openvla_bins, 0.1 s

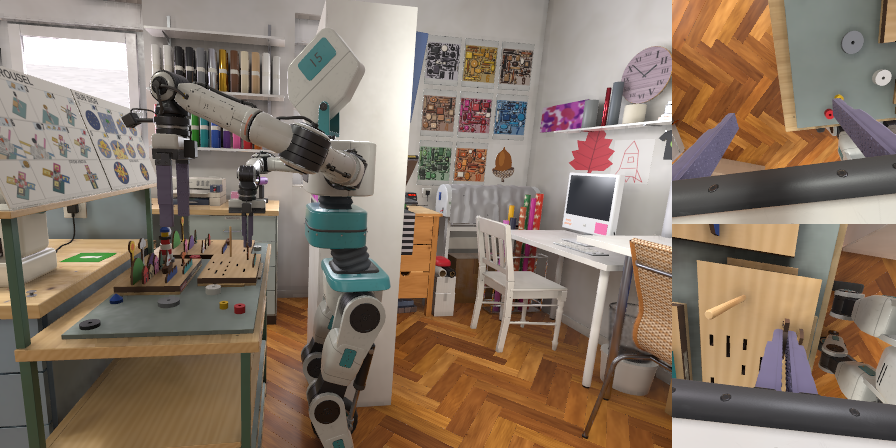R -329 74 1374, -4 98 17, 99 1 14, 5. L -342 -19 787, -4 98 17, -17 -17 97, 128. Base. Camera 416, 4 -98 -17

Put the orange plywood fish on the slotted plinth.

128 130 128 128 128 128 1 128 128 128 128 128 128 255 128 128 128
